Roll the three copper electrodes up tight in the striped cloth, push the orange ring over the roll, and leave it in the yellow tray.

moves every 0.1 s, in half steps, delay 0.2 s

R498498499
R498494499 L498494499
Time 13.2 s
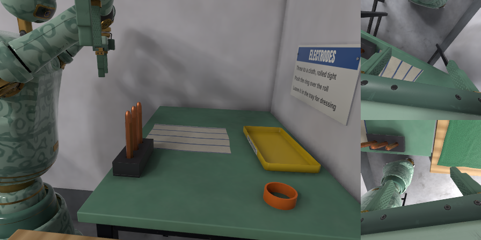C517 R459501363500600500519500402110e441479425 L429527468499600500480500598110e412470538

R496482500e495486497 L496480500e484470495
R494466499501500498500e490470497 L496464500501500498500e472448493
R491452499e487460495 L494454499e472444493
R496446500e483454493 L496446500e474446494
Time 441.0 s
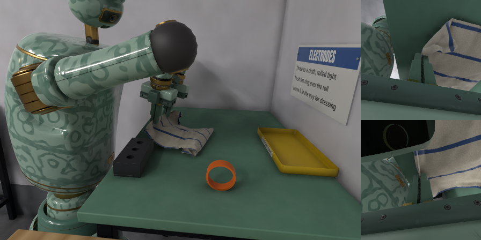C517 R478565444482597517592523467002e496502363 L486564466475597498592523467002e500513539

R492508502501500505500 L492508502
R496502502501500503500
hold
hold
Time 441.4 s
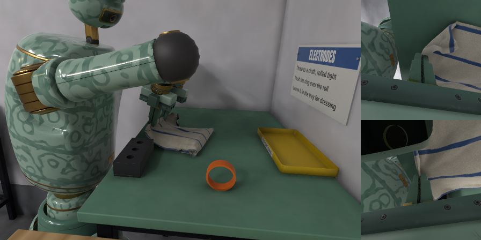C517 R477566445478596519590528467002e497505363 L484566466471596499591527468002e500514539

hold
hold
R496508500501500503500 L495508501501500503500
R493518500 L491518504502500504500
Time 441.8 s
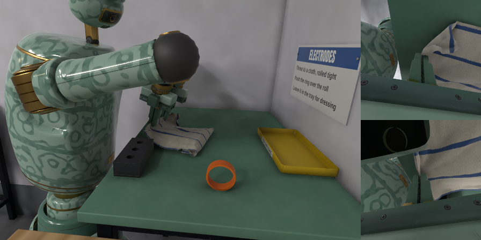C517 R477566445478596519590528467002e497505363 L484566466471596499591527468002e500514539

R498526499501500503500 L497526501502500504500
R504530498501500503500 L504530498501500503500
R508530498501500503500 L509530496
R508528498502500501500 L511528497499500502500
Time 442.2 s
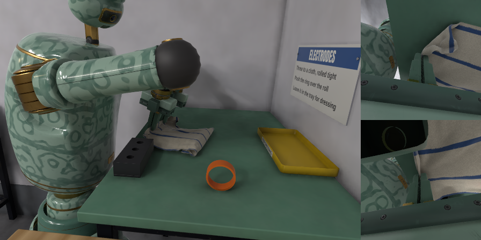C517 R477572444475595520590530467002e498510363 L484572466468595500590530468002e501518538

R509524496 L511524497
R510520494500500500520 L509520496500500500520
hold
R500494500499500497512 L500496500501500498524
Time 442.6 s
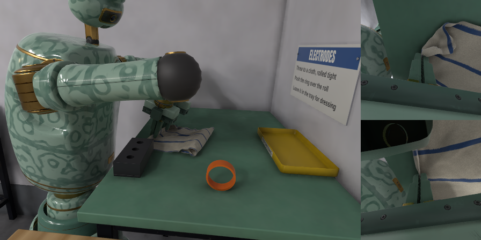C517 R479578444474595520589531468019e498515361 L486577465467594500589531468006e502523537

R500470500499500495500 L500470500500500493500
R508450498497500489515 L506450497495500488515
R533446487495500485500 L535446488495500485500
R559454479492500482511 L561454478494500483511e505478484
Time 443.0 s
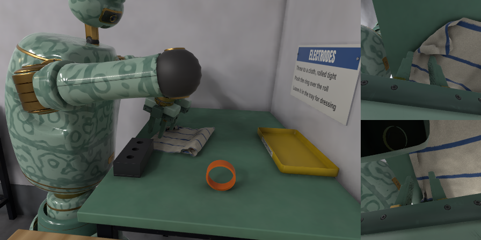C517 R480572443479596519591527467045e497509362 L487572465472596499591526468045e501518538

R576468473492500482500 L574468472494500483500
R579482472493500484505 L577480471493500484505
R576498473495500485500 L576496473495500485500
R576510473496500484505 L576510473496500484505
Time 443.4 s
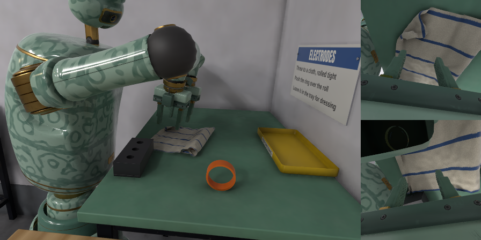C517 R496565438491599514593513466061e495503359 L503564460484599494593513467061e503515534

R579516472495500485500 L579516472496500484500
R573514473495500485500 L573514473495500485500
R544508484 L544510484496500491500
R512502495
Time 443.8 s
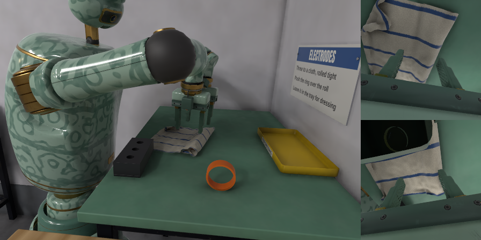C517 R513567432502599510594502466066e495505356 L520567453494599491594502466066e505519528

hold
R497500501
R500504500 L500504500
R500520500 L500520500
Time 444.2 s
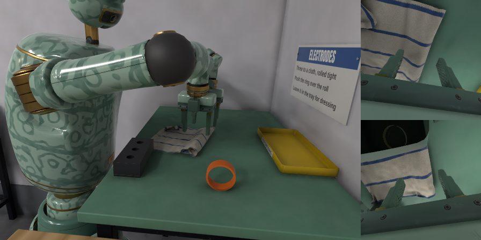C517 R514568431503599510594500466066e495506356 L522567453496599490594500466066e506520528

R500536500500500500497 L500536500500500500497
R503542499 L500542500
R503538499500500500496 L498538499500500500497
R500528500 L498528499
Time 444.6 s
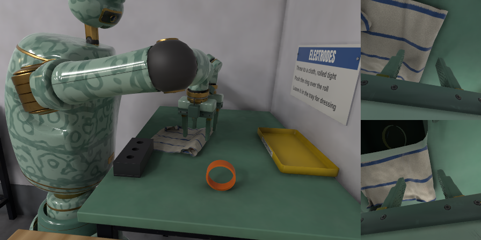C517 R515574431503599510594501466063e496510356 L522574453496599490594501466063e506524528

R500518500499500497491 L500520500499500497490
R501510498 L500512500
R500504500500500500490 L500504500500500500491
L500500500
